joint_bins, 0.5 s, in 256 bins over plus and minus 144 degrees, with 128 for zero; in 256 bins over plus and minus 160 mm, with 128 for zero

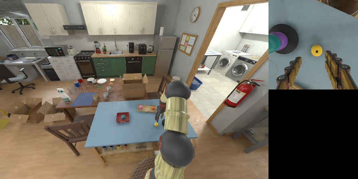R joints 47 19 36 89 0 36 -45, 409 -408 139, -1 1 -100, 5 100 1, 58. Torso joints 334. Base. Camera 50 141 999, 67 -42 -61, -53 -85 0

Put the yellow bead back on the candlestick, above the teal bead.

127 131 130 127 128 123 129 111 128 128 128 128
